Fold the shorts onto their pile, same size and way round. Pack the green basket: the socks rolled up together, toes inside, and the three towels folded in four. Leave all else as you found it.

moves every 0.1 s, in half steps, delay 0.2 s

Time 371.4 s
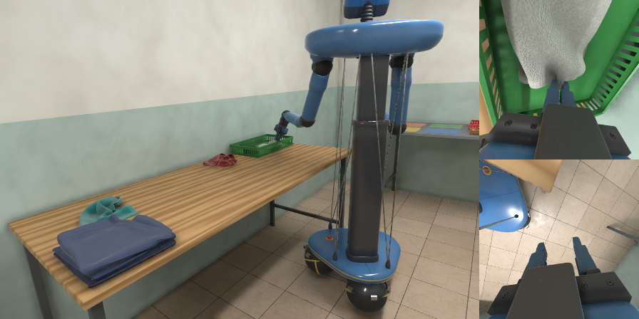C515 R722609755497599515508485598050e727577671 L568619818469590532429456555008e608567722

L500496500499500498500
L500490500500500494500
L497484499498500490500
L495480498497500486500
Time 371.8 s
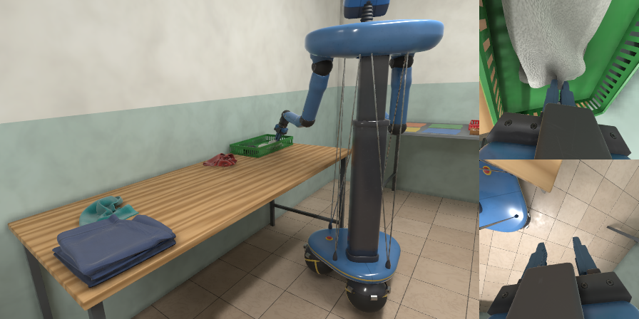C515 R722609755497599515508485598050e727577671 L568618818471590532428458555008e608567723

L495476498497502480500
L497472499498502477500
L497472497496502478500
L494472496496504478500
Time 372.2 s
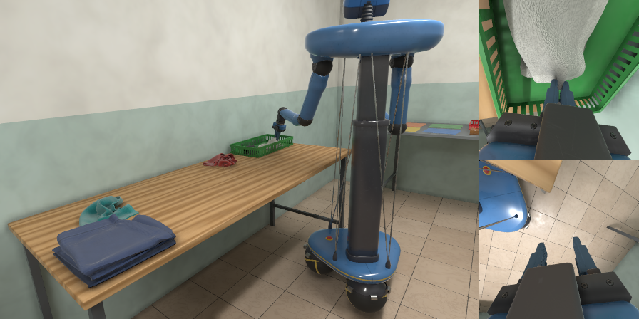C515 R722609755497599515508485598050e727577671 L567614817482594530424467556008e605565724

L493474494496504478500
L493476492496504478500
L493478492497504480500
L493484492497504482500
